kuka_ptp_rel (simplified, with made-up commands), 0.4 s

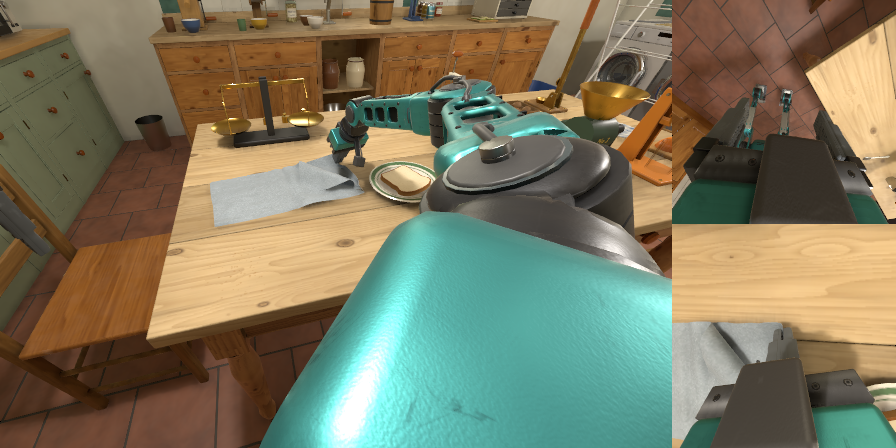R joints 59 76 -78 47 95 -38 3, 461 -739 31, 47 -30 -83, -54 -84 0, 2. L joints 103 5 -86 76 102 -98 73, 451 -42 242, 0 0 -100, 0 -100 0, 94. Torso joints 136. Camera 82 -73 447, 37 -65 -67, -87 -50 0

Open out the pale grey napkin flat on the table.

R: PTP_REL {A1 -1.63, A2 0.12, A3 -0.02, A4 0.22, A5 0.05, A6 4.51, A7 1.19}
R: GRIP(1.9)
